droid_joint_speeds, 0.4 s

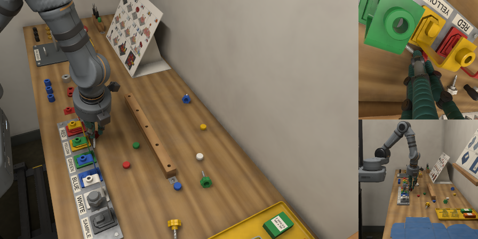R joints -63 85 33 133 24 32 47, 372 121 37, -6 29 -95, -95 28 14, 17. Torso joints 786. Base. Camera 318 -529 672, 36 63 -69, 89 -46 4

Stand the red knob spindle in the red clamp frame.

[-0.02, 0.02, -0.12, 0.03, 0.00, 0.03, -0.02, 1.00, 0.000, 0.000, 0.000, 0.000]
